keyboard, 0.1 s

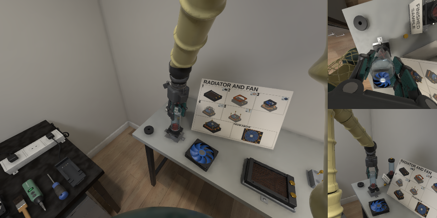R 61 420 474, 0 100 0, 90 0 44, 48. Base. Camera 587, 0 64 77, 100 0 0

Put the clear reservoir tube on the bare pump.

> z13
